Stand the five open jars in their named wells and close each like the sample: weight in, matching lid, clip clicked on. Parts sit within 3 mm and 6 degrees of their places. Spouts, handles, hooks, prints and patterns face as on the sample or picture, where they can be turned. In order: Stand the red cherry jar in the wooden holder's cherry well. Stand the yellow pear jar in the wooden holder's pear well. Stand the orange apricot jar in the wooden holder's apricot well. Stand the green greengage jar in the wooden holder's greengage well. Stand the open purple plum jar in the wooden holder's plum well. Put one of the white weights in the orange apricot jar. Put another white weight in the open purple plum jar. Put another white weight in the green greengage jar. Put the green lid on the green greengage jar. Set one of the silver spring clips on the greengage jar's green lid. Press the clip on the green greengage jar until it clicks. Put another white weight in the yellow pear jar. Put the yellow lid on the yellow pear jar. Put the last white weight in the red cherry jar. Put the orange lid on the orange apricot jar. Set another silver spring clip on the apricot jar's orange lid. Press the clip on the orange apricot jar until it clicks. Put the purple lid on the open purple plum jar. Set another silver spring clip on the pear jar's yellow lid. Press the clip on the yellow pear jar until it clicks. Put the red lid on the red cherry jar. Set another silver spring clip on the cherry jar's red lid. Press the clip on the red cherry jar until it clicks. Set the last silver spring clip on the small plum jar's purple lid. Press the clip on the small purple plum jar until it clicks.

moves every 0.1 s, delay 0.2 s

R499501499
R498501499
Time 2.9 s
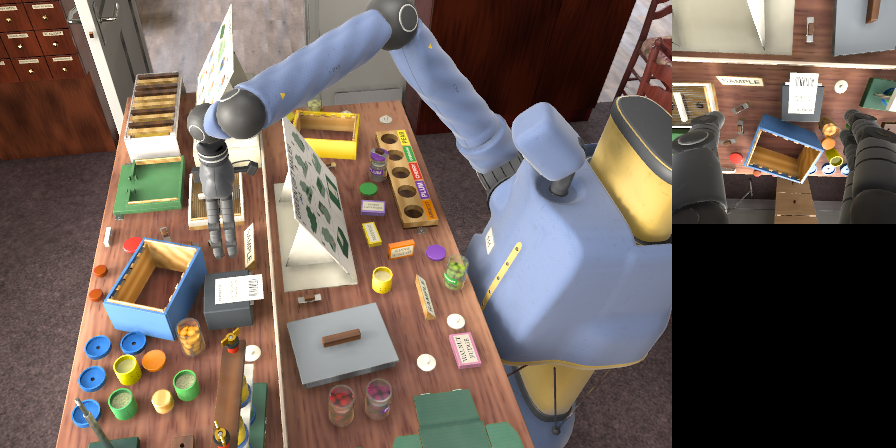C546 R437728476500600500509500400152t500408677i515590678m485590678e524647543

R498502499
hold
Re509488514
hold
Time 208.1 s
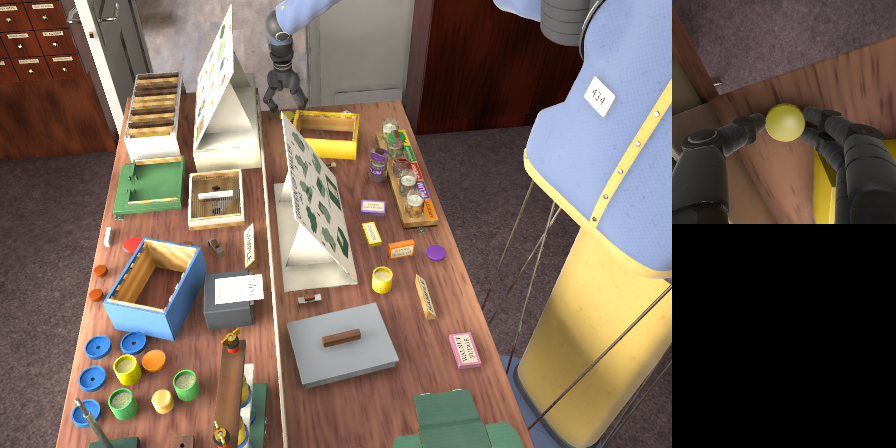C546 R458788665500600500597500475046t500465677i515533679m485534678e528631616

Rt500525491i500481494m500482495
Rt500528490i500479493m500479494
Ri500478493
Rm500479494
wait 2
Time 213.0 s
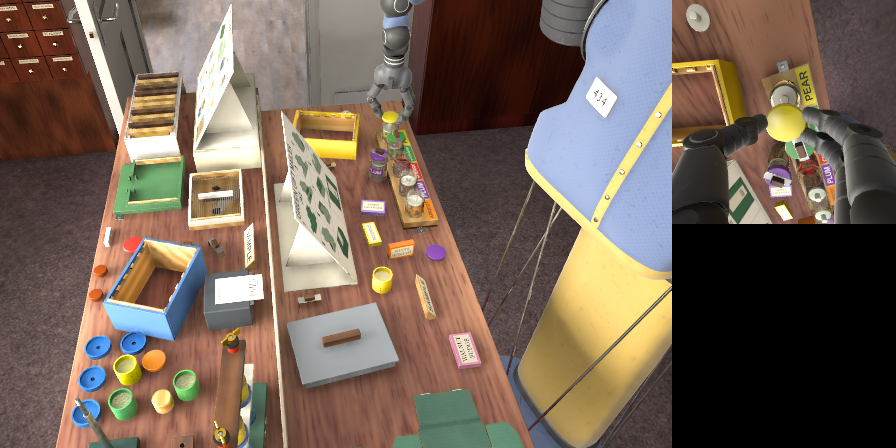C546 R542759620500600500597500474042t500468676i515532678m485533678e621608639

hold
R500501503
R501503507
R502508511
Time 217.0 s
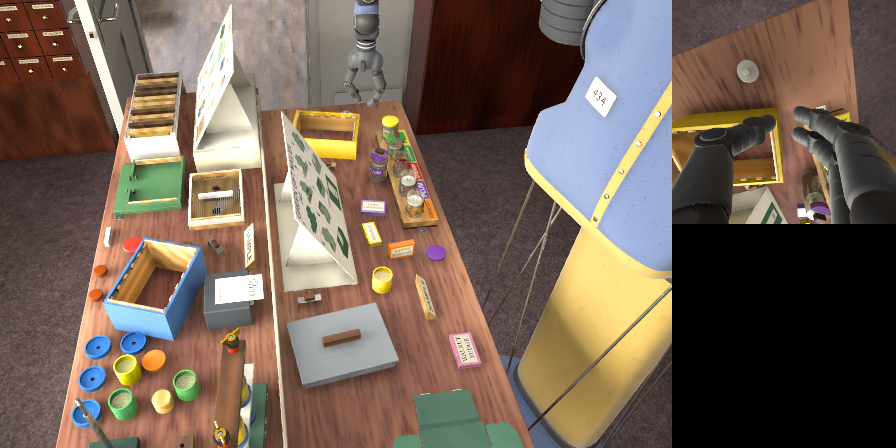C546 R521765653501600496597498475020t500478676i515520678m485522677e599614640

R480523522t500515495i500488496m500488497
R487519514t500498501i500501501m500502501
R493515507t500504500i500497500m500497500
R497510503500500501500t500491504i500507503m500505503
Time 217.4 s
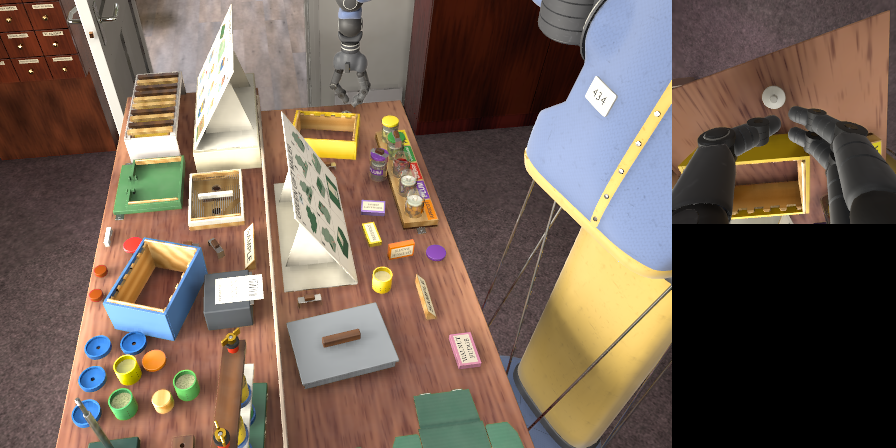C546 R512775665501600496597498475000t500491672i515510675m485512675e585618638

R498505500
hold
Rt500497501
hold
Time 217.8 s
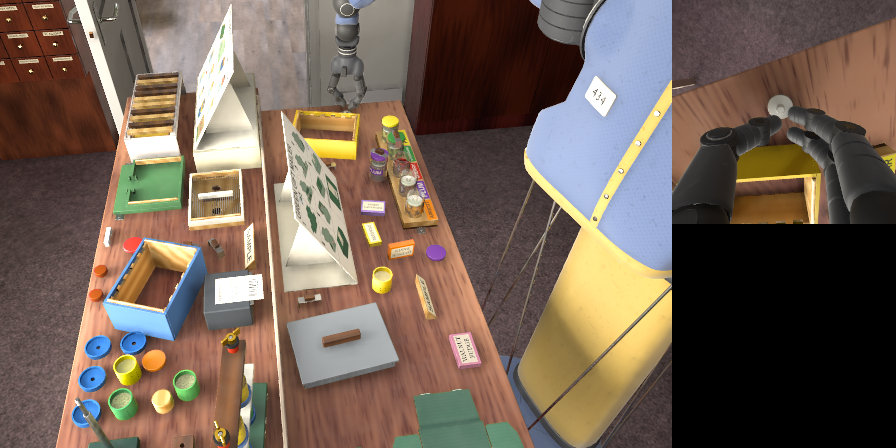C546 R510778667501600495597498475011t500483676i515516677m485516678e582619638

hold
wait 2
R501500499
hold
hold
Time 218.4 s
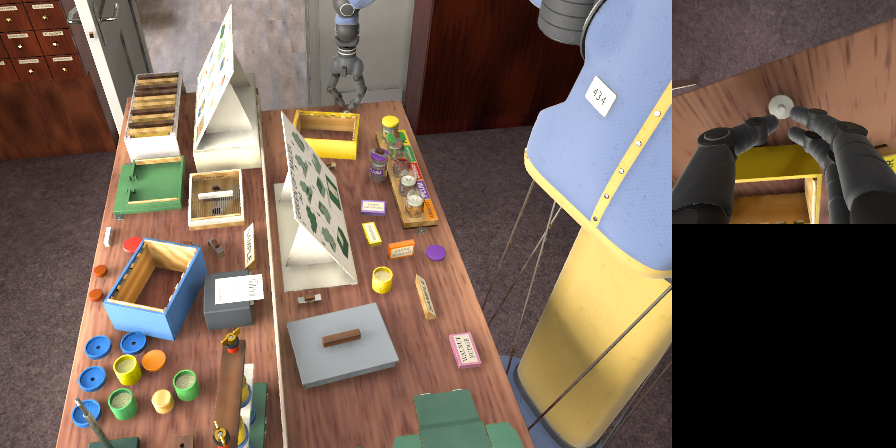C546 R510778667500600496597498475013t500481676i515517678m485517678e582619638

R499500498
hold
R499501498
R498505498
R497511498
R497517498
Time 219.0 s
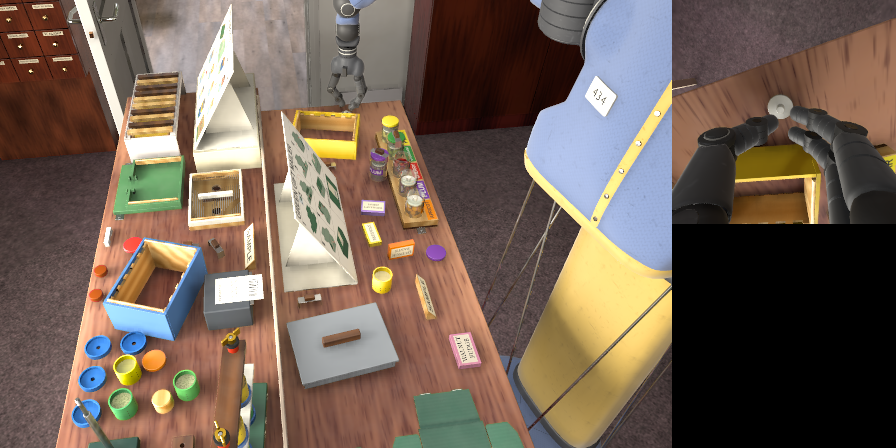C546 R511778666500600496597498475013t500481676i515517678m485517678e582619638

R498519498e488499499
R499515498e490495498
R500510499e495495499
Re505498501
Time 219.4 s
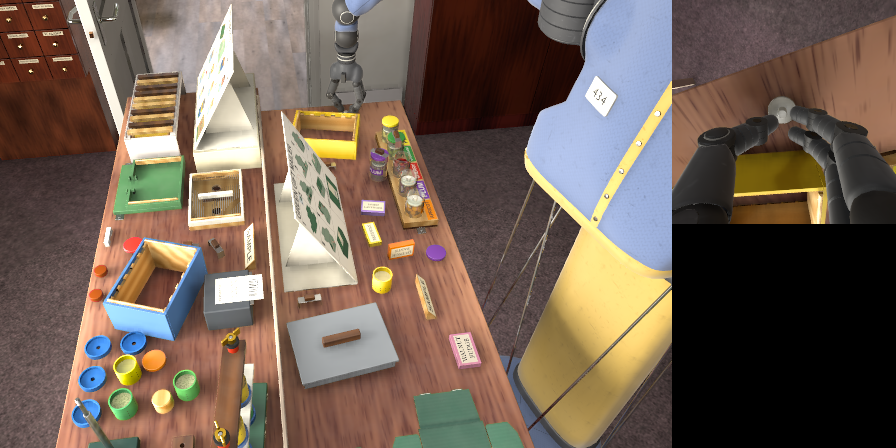C546 R510785666501600495597498475013t500481676i515517678m485517678e574619636

R501502499
Rt500499501
hold
hold
